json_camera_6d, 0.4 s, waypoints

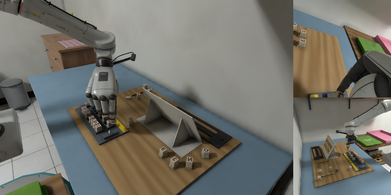R -136 74 705, 2 87 49, 4 49 -87, 6, tips 21 46 176, 23 83 178, 9 63 90, -14 59 80, -31 59 73. Base. Camera 511, 0 -87 -49
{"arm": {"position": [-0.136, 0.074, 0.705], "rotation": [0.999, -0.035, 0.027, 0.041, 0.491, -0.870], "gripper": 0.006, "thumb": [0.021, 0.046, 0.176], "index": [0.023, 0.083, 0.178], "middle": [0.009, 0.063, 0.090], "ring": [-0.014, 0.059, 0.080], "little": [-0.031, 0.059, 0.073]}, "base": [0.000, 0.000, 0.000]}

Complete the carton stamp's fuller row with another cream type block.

{"arm": {"position": [-0.202, 0.055, 0.740], "rotation": [0.888, 0.232, -0.397, -0.459, 0.434, -0.775], "gripper": 0.000, "thumb": [0.023, 0.059, 0.173], "index": [0.025, 0.071, 0.174], "middle": [0.009, 0.065, 0.089], "ring": [-0.015, 0.060, 0.080], "little": [-0.031, 0.060, 0.072]}, "base": [0.000, 0.000, 0.000]}
